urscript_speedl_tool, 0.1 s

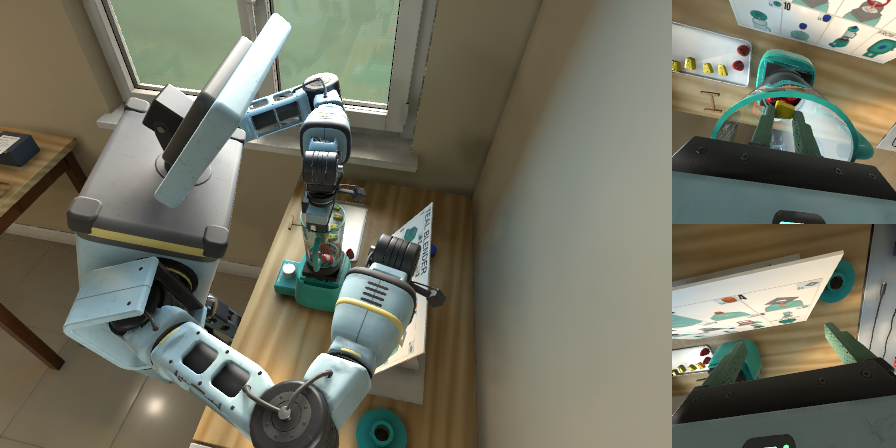R 110 754 426, 1 100 1, -15 1 -99, 108. L -24 761 669, 1 100 0, -21 1 -98, 26. Base. Camera 1005, 1 74 68, 100 -1 0

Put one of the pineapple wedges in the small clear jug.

speedl(in_tool([0.000, 0.000, 0.000, 0.00, 0.00, 0.00]), a=5) # right
rq_move(5) # right
speedl(in_tool([0.000, 0.002, 0.009, 0.00, 0.00, 0.00]), a=5) # left
rq_move(161) # left
set_base([0.000, 0.000, 0.00])
